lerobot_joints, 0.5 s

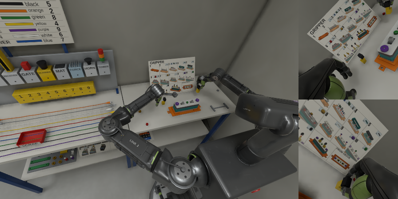R joints 74 46 -62 87 55 -77 36, 612 -278 131, -1 -3 -100, 100 -2 -1, 10, tips 15 30 124, 16 65 125, 6 45 62, -10 43 55, -22 42 51. L joints 89 44 -83 108 66 -69 45, 521 116 145, 0 -1 -100, -92 38 0, 33, tips 15 -24 124, 23 -71 125, 6 -72 125, -10 -40 65, -21 -39 59. Torso joints 351. Base. Camera -40 387 815, 65 -24 -72, -29 -96 7
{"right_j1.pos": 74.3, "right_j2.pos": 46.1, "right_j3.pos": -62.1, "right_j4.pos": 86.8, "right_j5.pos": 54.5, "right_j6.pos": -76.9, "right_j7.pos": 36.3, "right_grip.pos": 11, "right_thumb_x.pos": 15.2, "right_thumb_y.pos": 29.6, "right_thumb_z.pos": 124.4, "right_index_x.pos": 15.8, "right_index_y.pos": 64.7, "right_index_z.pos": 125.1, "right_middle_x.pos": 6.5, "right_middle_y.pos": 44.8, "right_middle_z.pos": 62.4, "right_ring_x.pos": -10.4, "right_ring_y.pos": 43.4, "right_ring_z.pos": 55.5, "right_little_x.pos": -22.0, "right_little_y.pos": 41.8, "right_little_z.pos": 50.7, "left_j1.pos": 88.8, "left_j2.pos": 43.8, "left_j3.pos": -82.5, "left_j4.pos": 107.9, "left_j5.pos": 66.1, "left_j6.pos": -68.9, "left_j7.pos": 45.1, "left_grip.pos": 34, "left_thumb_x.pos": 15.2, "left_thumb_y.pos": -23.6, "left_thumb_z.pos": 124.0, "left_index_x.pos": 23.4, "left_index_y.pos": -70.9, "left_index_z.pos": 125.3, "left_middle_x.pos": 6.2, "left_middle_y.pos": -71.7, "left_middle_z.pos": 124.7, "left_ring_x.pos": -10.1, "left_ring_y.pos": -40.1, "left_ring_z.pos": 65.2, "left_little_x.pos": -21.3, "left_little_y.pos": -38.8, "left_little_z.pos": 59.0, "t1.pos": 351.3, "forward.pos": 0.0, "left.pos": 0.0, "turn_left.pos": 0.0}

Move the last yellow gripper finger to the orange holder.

{"right_j1.pos": 66.9, "right_j2.pos": 46.3, "right_j3.pos": -63.5, "right_j4.pos": 86.3, "right_j5.pos": 49.5, "right_j6.pos": -69.3, "right_j7.pos": 38.4, "right_grip.pos": 0, "right_thumb_x.pos": 15.9, "right_thumb_y.pos": 40.3, "right_thumb_z.pos": 121.8, "right_index_x.pos": 16.5, "right_index_y.pos": 54.7, "right_index_z.pos": 122.1, "right_middle_x.pos": 6.5, "right_middle_y.pos": 44.8, "right_middle_z.pos": 62.4, "right_ring_x.pos": -10.6, "right_ring_y.pos": 43.7, "right_ring_z.pos": 55.2, "right_little_x.pos": -21.4, "right_little_y.pos": 41.2, "right_little_z.pos": 50.8, "left_j1.pos": 88.1, "left_j2.pos": 45.2, "left_j3.pos": -81.4, "left_j4.pos": 104.2, "left_j5.pos": 75.9, "left_j6.pos": -63.3, "left_j7.pos": 24.7, "left_grip.pos": 27, "left_thumb_x.pos": 15.2, "left_thumb_y.pos": -25.8, "left_thumb_z.pos": 124.0, "left_index_x.pos": 24.3, "left_index_y.pos": -67.6, "left_index_z.pos": 125.3, "left_middle_x.pos": 6.2, "left_middle_y.pos": -68.0, "left_middle_z.pos": 125.7, "left_ring_x.pos": -9.8, "left_ring_y.pos": -40.1, "left_ring_z.pos": 66.1, "left_little_x.pos": -21.1, "left_little_y.pos": -39.7, "left_little_z.pos": 59.8, "t1.pos": 351.4, "forward.pos": 0.0, "left.pos": 0.0, "turn_left.pos": 0.0}
